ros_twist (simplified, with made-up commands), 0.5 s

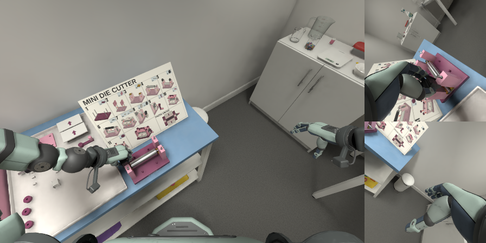R 389 -412 240, 2 -1 -100, 94 34 1, 81, tips 13 -10 103, 18 89 104, 4 90 105, -10 90 102. L 375 221 126, 11 7 -99, -57 82 -1, 21, tips 12 -22 104, 18 -55 105, 3 -56 106, -10 -49 102. Base. Head 0 55. Camera 126 -2 742, 58 0 -82, -1 -100 0

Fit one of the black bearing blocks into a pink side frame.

right_twist: {linear: {x: 0.000, y: 0.000, z: 0.000}, angular: {x: 0.00, y: 0.00, z: 0.00}}
right_gripper: {position: 0.081}
right_thumb: {thumb_x: 0.000, thumb_y: 0.000, thumb_z: 0.000}
right_index: {index_x: 0.000, index_y: 0.000, index_z: 0.000}
right_middle: {middle_x: 0.000, middle_y: 0.000, middle_z: 0.000}
right_ring: {ring_x: 0.000, ring_y: 0.000, ring_z: 0.000}
left_twist: {linear: {x: 0.007, y: 0.006, z: -0.014}, angular: {x: -0.12, y: 0.21, z: 0.00}}
left_gripper: {position: 0.006}
left_thumb: {thumb_x: 0.000, thumb_y: -0.011, thumb_z: -0.002}
left_index: {index_x: -0.001, index_y: 0.006, index_z: 0.000}
left_middle: {middle_x: 0.002, middle_y: 0.002, middle_z: -0.001}
left_ring: {ring_x: 0.000, ring_y: 0.000, ring_z: 0.000}
cmd_vel: {linear: {x: 0.000, y: 0.000}, angular: {z: 0.000}}
head: {pan: 0.00, tilt: 0.00}
